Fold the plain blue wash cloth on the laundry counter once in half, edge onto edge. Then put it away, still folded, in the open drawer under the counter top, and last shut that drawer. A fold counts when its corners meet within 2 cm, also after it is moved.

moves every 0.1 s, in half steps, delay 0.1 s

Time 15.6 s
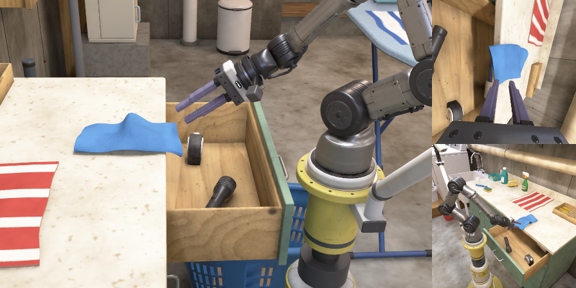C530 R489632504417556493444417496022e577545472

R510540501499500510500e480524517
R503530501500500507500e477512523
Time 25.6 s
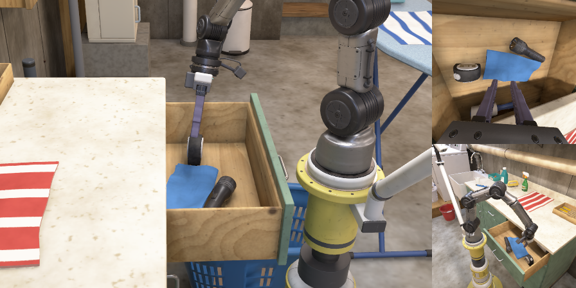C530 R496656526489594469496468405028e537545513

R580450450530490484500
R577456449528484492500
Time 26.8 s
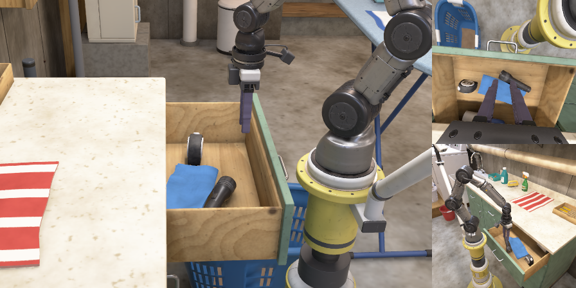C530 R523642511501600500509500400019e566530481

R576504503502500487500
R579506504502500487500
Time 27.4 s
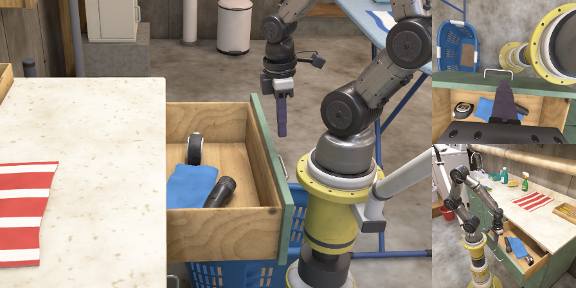C530 R544647512513599501509500400000e572530477

R495554499
R476538498500500507500
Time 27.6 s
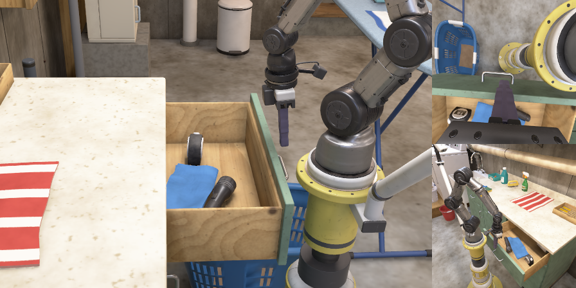C530 R545653511513599501509500400000e568531480

R461520498499500514500
R453510495499500522500
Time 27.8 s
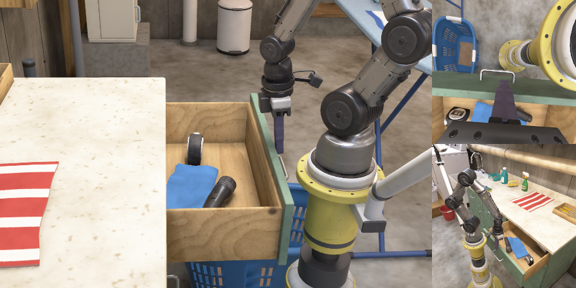C530 R542657511510600501509500400000e565533484

R443506494498500527500
R435510492497500530500e500512500
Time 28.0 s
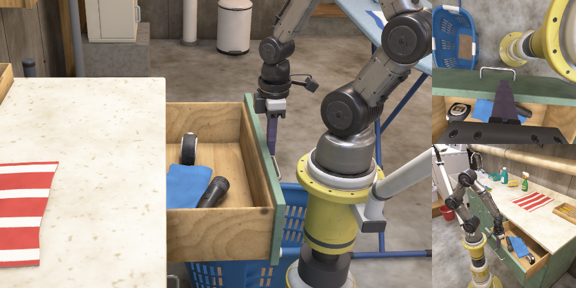C530 R536658511501600500509500400000e564533484

R427514495497500530500e498522501
R427524495498500527500
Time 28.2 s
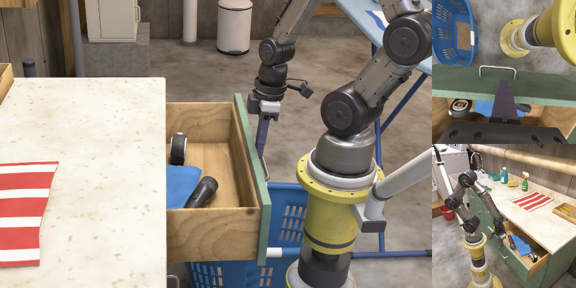C530 R529659510489599499509500400000e564534484

R429532494499500522500
R432538492499500517500
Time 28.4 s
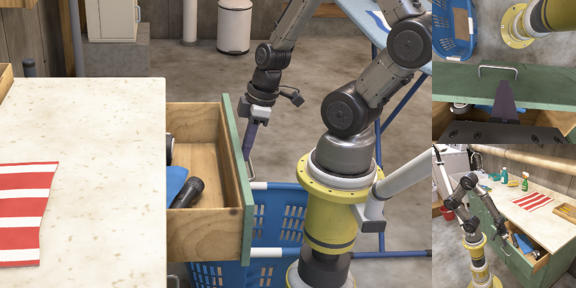C530 R521662510480598499509500400000e563538485

R433538493498500515500
R433538493497500518500
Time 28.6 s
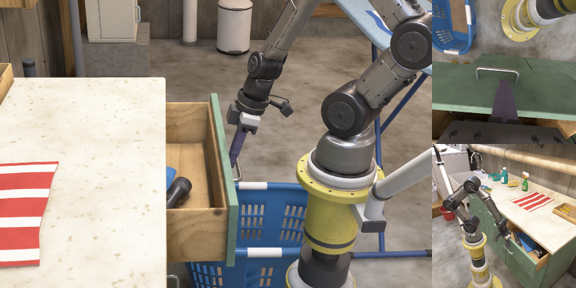C530 R513667509474597498509500400000e560543486

R432536492497500518500e484552505
R430526493497500518500e482544506
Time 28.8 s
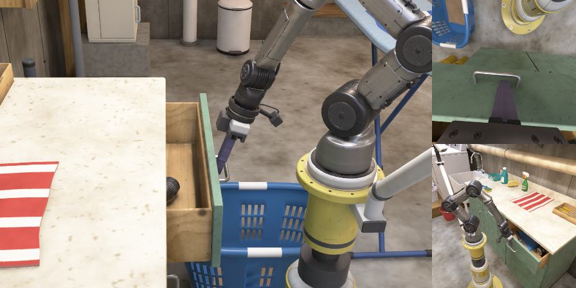C530 R506670508468595497509500400000e559549487

R432514492498500520500e488538503
R433504493500500519500e485526502
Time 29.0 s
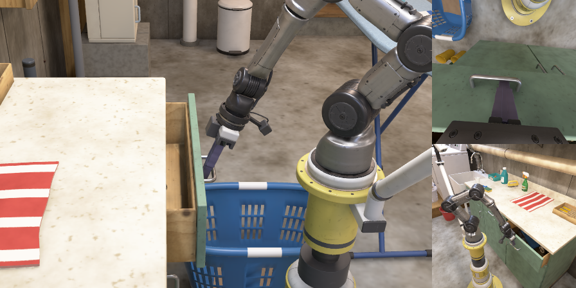C530 R498673508462592496509500400000e556553488

R436502494499500514500e476516507
R449500496499502510500e471506510
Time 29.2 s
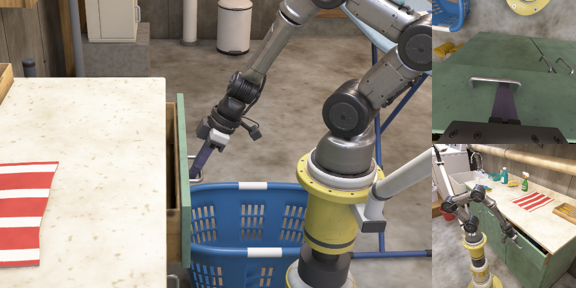C530 R491674507456590496509500400000e555556488

R463498497
R475498497
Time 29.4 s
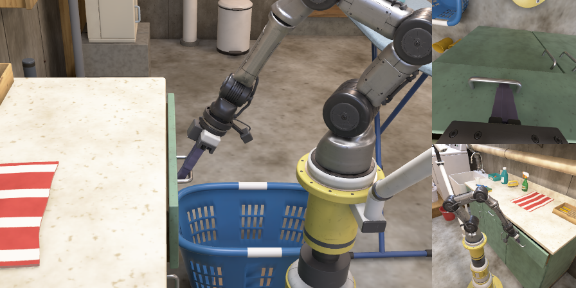C530 R486674506453588496508500400000e551557489

R480498498
R483498499e481494507
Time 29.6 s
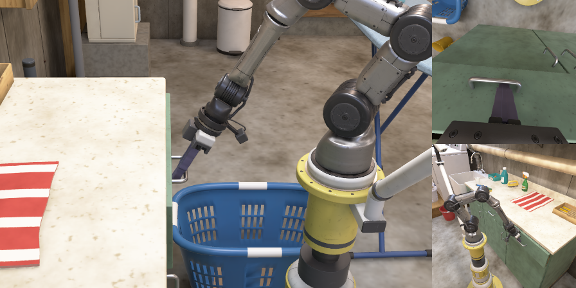C530 R484674506453588496508500400000e549557490

R483498499
R487500498
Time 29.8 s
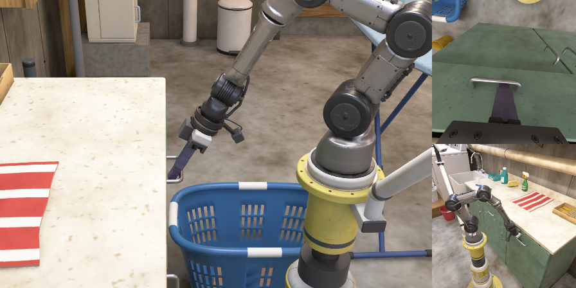C530 R481673506453588496509500400000e547557491

R497506499
R499506498
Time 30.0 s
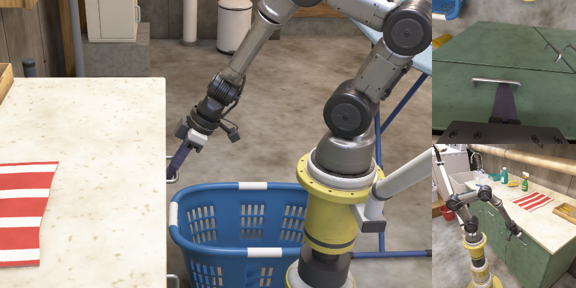C530 R479673506453588496509501400000e545557491

hold
hold
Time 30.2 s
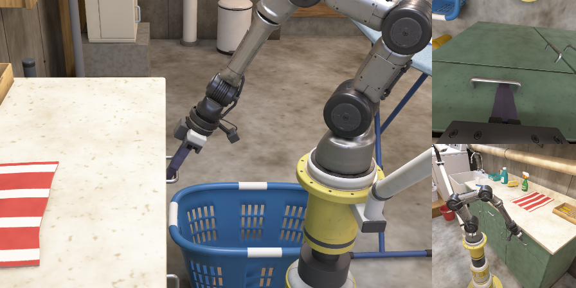C530 R479673506453588496508500400000e545557491

R502500499
R503498501499500498540
R512482500499500498540
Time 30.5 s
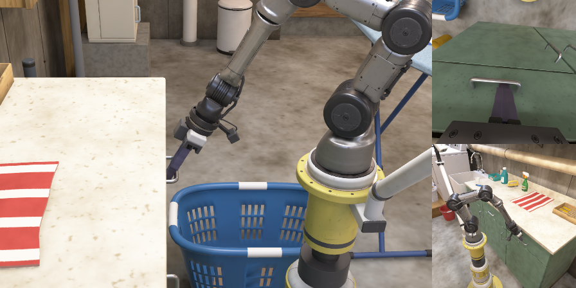C530 R479673506453588496508500400000e545557491

R520464502500500500540
R533450504501500495534
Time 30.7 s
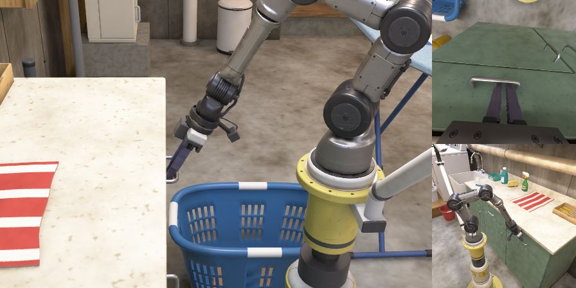C530 R480672506453588496509500400016e545555491

R543444502500498488500
R543442505502500485500
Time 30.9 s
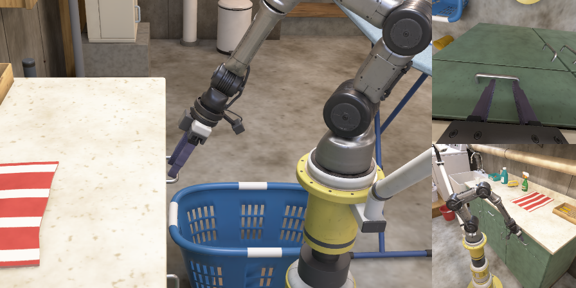C530 R483667506455589496508500400045e547549491

R541446503502500480500
R540450504500500481500e490428506
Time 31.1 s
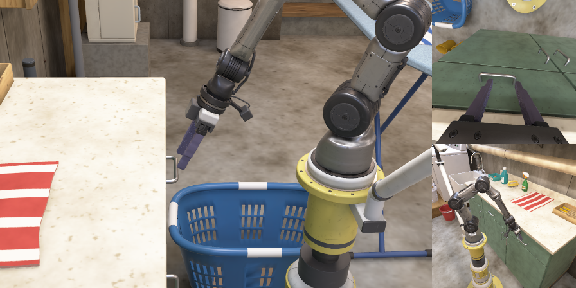C530 R488660507459591497509500400050e548541491

R535456505501500483500e499444503
R528466504501500486500
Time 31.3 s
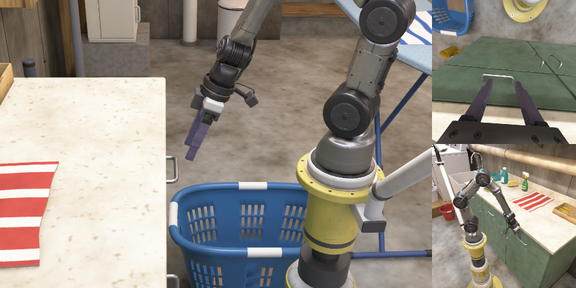C530 R493654507466594497509500400050e547532492

R515484502
R504496500501500497500
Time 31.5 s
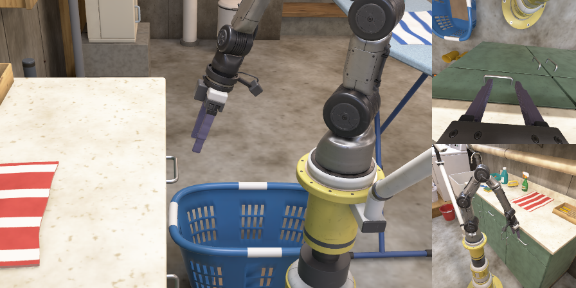C530 R496650507471596497509500400050e547528491

R500500500
hold
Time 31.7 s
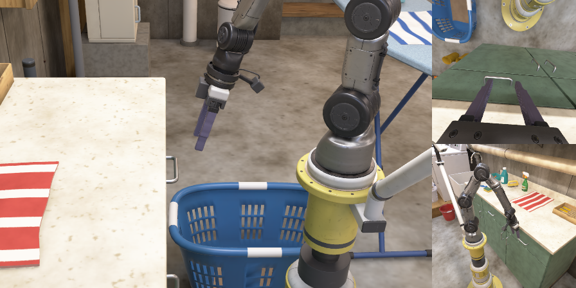C530 R497650507472596498509500400050e547527491

hold
hold
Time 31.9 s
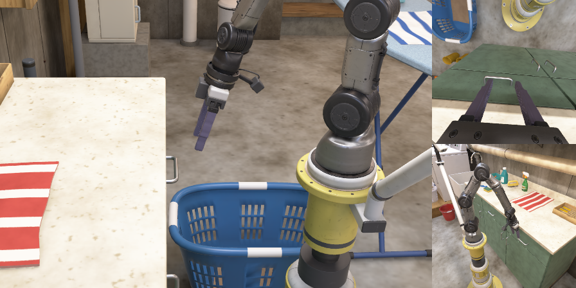C530 R497650507472596498509500400050e547527491

hold
hold
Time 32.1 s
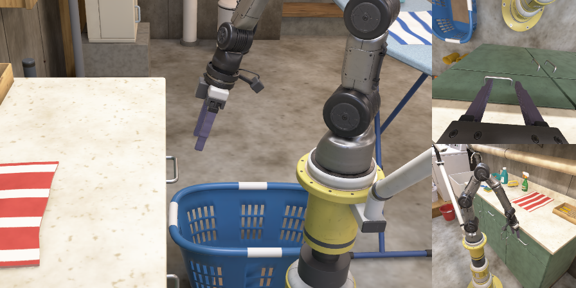C530 R497650507472596498509500400050e547527491

hold
hold
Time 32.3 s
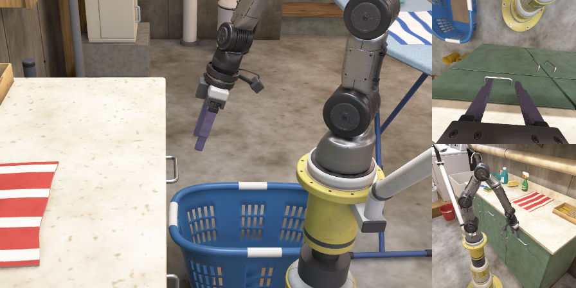C530 R497650507472596498509500400050e547527491

hold
hold
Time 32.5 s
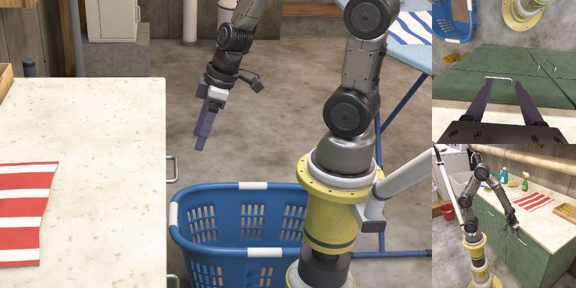C530 R497650507472596498509500400050e547527491

done
